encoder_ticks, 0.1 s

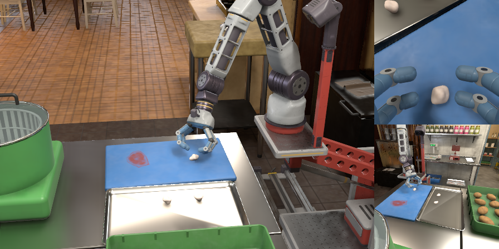R joints -27 19 132 100 18 -36, 712 307 962, 31 50 -81, 85 -53 0, 46, tips 18 -31 131, 18 31 131, -18 31 131, -18 -31 130. Torso joints 407. Camera 900 1768 1776, -10 -90 -43, -99 12 -1
1736,2267,3547,3185,2249,1640,46,18,-31,131,18,31,131,-18,31,131,-18,-31,130,407

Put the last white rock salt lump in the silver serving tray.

1736,2272,3548,3199,2247,1626,46,18,-31,131,18,31,131,-18,31,130,-18,-31,130,407
